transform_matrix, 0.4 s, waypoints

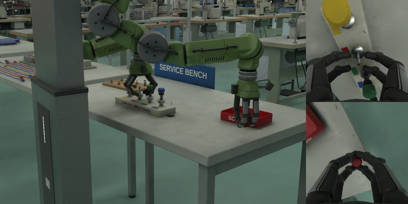R 394 -367 875, 0 0 -100, -29 -96 0, 0, tips 19 -3 146, 18 4 146, -18 2 146, -18 -4 147. L 286 159 872, 0 0 -100, 98 -18 0, 30, tips 19 23 131, 18 -23 131, -18 -22 130, -18 22 130. Base. Camera -567 -1415 1313, 49 84 -25, 86 -50 0
right matrix: 0.956 -0.295 -0.003 0.394 -0.295 -0.956 0.000 -0.367 -0.003 0.001 -1.000 0.875; gripper: 0.000; thumb: 0.019 -0.003 0.146; index: 0.018 0.004 0.146; middle: -0.018 0.002 0.146; ring: -0.018 -0.004 0.147
left matrix: 0.179 0.984 0.001 0.286 0.984 -0.179 0.003 0.159 0.003 0.000 -1.000 0.872; gripper: 0.030; thumb: 0.019 0.023 0.131; index: 0.018 -0.023 0.131; middle: -0.018 -0.022 0.130; ring: -0.018 0.022 0.130
base: 0.000 0.000 0.000

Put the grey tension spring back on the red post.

right matrix: 0.956 -0.295 -0.002 0.394 -0.295 -0.956 0.000 -0.367 -0.002 0.001 -1.000 0.875; thumb: 0.018 0.003 0.143; index: 0.018 -0.005 0.142; middle: -0.018 -0.005 0.142; ring: -0.018 0.005 0.142
left matrix: 0.175 0.985 0.002 0.291 0.985 -0.175 0.003 0.159 0.003 0.001 -1.000 0.925; gripper: 0.025; thumb: 0.019 0.020 0.131; index: 0.018 -0.020 0.130; middle: -0.018 -0.020 0.130; ring: -0.018 0.019 0.130
